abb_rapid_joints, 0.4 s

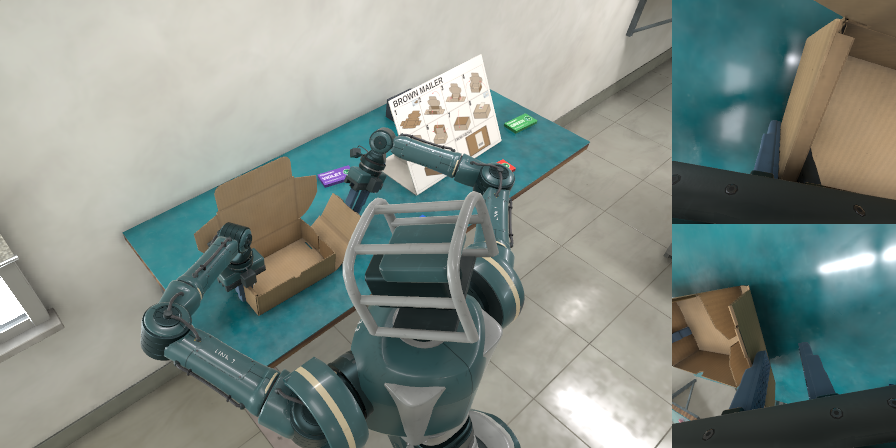R joints 95 56 -88 85 119 -83 28, 501 -247 95, -2 49 -87, 1 -87 -49, 33. L joints 103 27 -108 89 102 -79 59, 495 113 19, 0 1 -100, 1 -100 -1, 10. Torso joints 247. Base. Camera -300 463 1128, 54 -44 -71, -63 -78 0
T_ROB_R: MoveAbsJ [95.1,56.4,-87.9,85.3,118.8,-83.3,28.0], vmax, fine, tool0;
T_ROB_R: g_MoveTo 32.6;
T_ROB_L: MoveAbsJ [103.0,27.4,-107.6,89.4,101.8,-79.4,59.4], vmax, fine, tool0;
T_ROB_L: g_MoveTo 9.7;
Set_torso [247.3];
Set_base [0.0,0.0,0.0];

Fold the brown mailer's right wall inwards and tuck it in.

T_ROB_R: MoveAbsJ [98.7,48.6,-88.4,88.1,118.9,-80.3,38.8], vmax, fine, tool0;
T_ROB_R: g_MoveTo 55.1;
T_ROB_L: MoveAbsJ [102.1,26.9,-108.1,89.0,101.5,-78.9,60.0], vmax, fine, tool0;
T_ROB_L: g_MoveTo 6.8;
